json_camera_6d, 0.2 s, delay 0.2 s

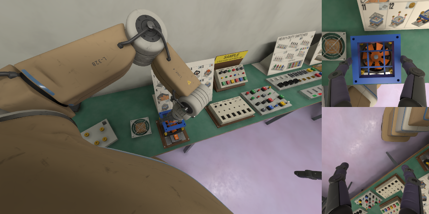R 440 207 264, 0 57 82, -88 -39 27, 126, tips 0 -74 146, 0 74 147. L 62 65 599, -10 27 96, 96 -24 17, 114, tips 0 67 147, 0 -63 147. Base. Head 28 55. Camera 649, 0 -57 -82
{"right": {"position": [0.440, 0.207, 0.264], "rotation": [-0.470, 0.725, -0.503, -0.882, -0.387, 0.268], "gripper": 0.126, "thumb": [0.000, -0.074, 0.146], "index": [0.000, 0.074, 0.147]}, "left": {"position": [0.062, 0.065, 0.599], "rotation": [-0.276, -0.933, 0.232, 0.956, -0.242, 0.167], "gripper": 0.114, "thumb": [0.000, 0.067, 0.147], "index": [0.000, -0.063, 0.147]}, "base": [0.000, 0.000, 0.000], "head": [0.490, 0.959]}

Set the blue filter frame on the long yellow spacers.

{"right": {"position": [0.441, 0.207, 0.264], "rotation": [-0.470, 0.725, -0.503, -0.882, -0.386, 0.269], "gripper": 0.126, "thumb": [0.000, -0.074, 0.146], "index": [0.000, 0.074, 0.147]}, "left": {"position": [0.062, 0.072, 0.606], "rotation": [-0.277, -0.932, 0.233, 0.956, -0.242, 0.166], "gripper": 0.099, "thumb": [0.000, 0.042, 0.149], "index": [0.000, -0.024, 0.147]}, "base": [0.000, 0.000, 0.000], "head": [0.490, 0.959]}
